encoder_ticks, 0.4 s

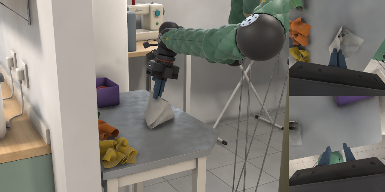R joints -9 21 -16 131 13 -99 17, 505 -203 102, 27 5 -96, 17 -99 0, 39. L joints 58 36 -94 118 41 -85 7, 584 47 108, 25 4 -97, -95 -17 -25, 3. Torso joints 892. Base. Camera 1019 1442 560, -25 -92 -30, -96 27 -2
1941,2282,1863,3536,2199,926,2237,39,2703,2454,982,3394,2515,1084,2130,3,892,0,0,2048

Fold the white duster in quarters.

1941,2282,1863,3536,2199,926,2237,39,2678,2453,939,3411,2402,1080,2179,0,891,0,0,2048
